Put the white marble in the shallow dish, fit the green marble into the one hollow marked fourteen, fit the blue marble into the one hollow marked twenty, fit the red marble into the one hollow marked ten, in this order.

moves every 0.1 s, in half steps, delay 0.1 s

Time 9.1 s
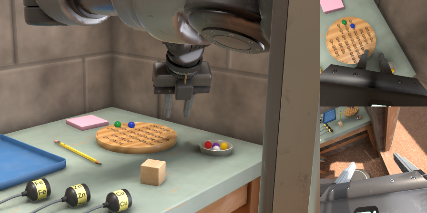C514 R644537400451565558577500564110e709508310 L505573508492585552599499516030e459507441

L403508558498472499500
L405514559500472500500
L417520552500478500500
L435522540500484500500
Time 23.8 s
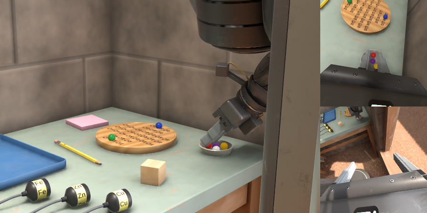C514 R644537400451565558577500564110e709508310 L524586499446573541560500580022e522491462

L499504502
L497502503
L496500501
hold
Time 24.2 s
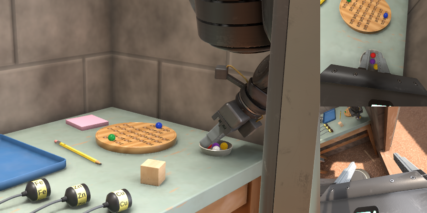C514 R644537400451565558577500564110e709508310 L524587500446573541560500580022e522492462

L498500499
L500500500500500500479
L500500500
hold
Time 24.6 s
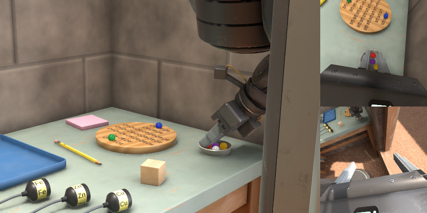C514 R644537400451565558577500564110e709508310 L523587499446573541560500580017e522492462

hold
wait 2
L500488500
L496472501
L483456508496504499500
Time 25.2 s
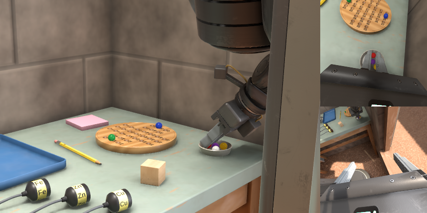C514 R644537401451565558577500564110e709508310 L523586500446573541560500580014e522492462

L465448515495508496500
L439454527493516494500
L418468536490522491500e368476476
L408482541488528491500e348498465
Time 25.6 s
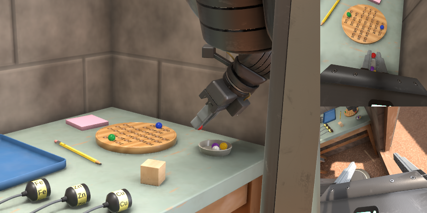C514 R644537400451565558577500564110e709508310 L516576503450576542565501576014e508485460

L407492543489530489500e338534454
L405500543489530489500e348562448
L408508541490528491500e376564445
L417514537493522494500e411558453
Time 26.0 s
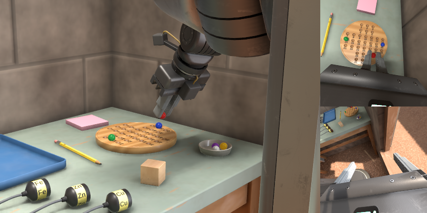C514 R644537400451565558577500564110e710508310 L497574512466584543580501561014e476490451

L434516530495516495500e442542463
L455514519497510497500e468522479
L476510512
L490506506500502500500
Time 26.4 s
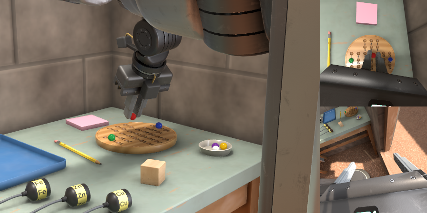C514 R644537401451565558577500564110e709508310 L482577518475587543586500550014e463499444

hold
hold
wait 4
L502498501
hold
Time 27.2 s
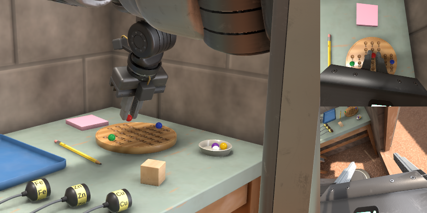C514 R644537400451565558577500564110e709508310 L481578519475587543587500549014e462500443

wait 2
L503510497500502500500
L505520497
L503526497
L502526501
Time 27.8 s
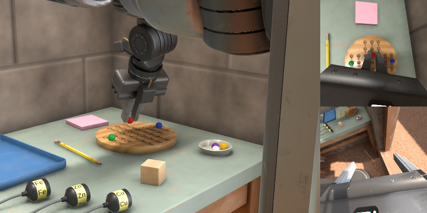C514 R644537400451565558577500564110e709508310 L482580518476587543587500549014e462500444

L500520500
L500510500501500498510
L501504498
hold
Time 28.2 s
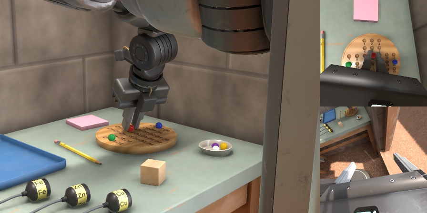C514 R644537401451565558577500564110e709508310 L482584518476587543587500549018e463501444

hold
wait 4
L498498499
hold
L498500499
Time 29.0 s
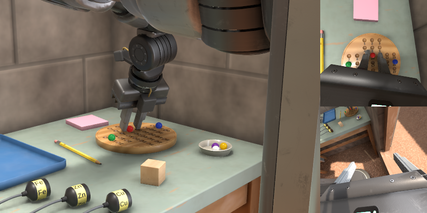C514 R644537400451565558577500564110e709508310 L482584518476587543587500549024e463501444

hold
hold
L500488500
L501474498500500500540
L501454498500500500540
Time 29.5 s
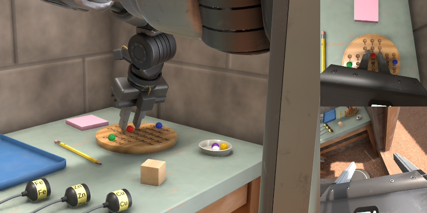C514 R644537401451565558577500564110e709508310 L481583518476587543587500549024e463501444

L501438496500500500540
L503424488500500500540
L505418483499500502540
L505436483499500502540
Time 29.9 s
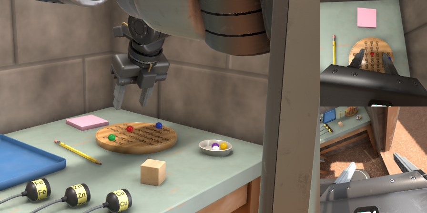C514 R644537401451565558577500564110e709508310 L482569517477587543588499548059e460499442

L504458485500500500540
Re502500501 L504472486500500500529e497482495
L504476486e498468493
L503476488e499468496
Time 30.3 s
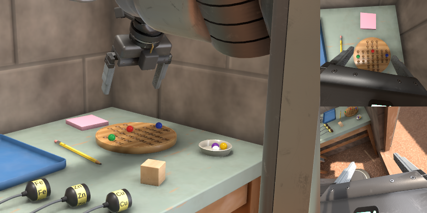C514 R644537401451565558577500564110e709508310 L483560513477587544588500548110e459497440

L504482486e499474496
L503490490
hold
L500500500
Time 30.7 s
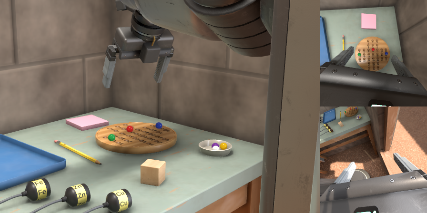C514 R644537400451565558577500564110e709508310 L484557511476587544588500548110e458492439

hold
hold
hold
hold
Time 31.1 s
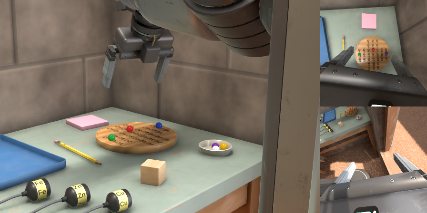C514 R644537400451565558577500564110e709508310 L484557511476587543588500548110e458492440

hold
hold
hold
hold
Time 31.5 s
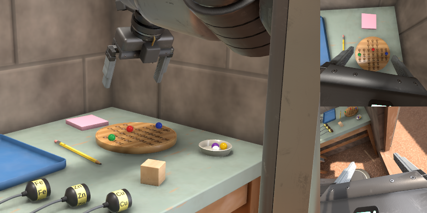C514 R644537401451565558577500564110e709508310 L484557511476587543588500548110e458492440

hold
hold
hold
hold
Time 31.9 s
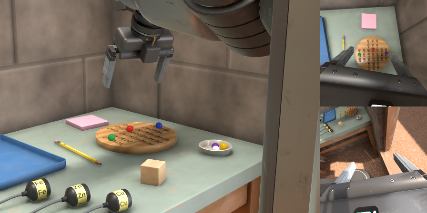C514 R644537400451565558577500564110e709508310 L484557511476587543588500548110e458492440

done
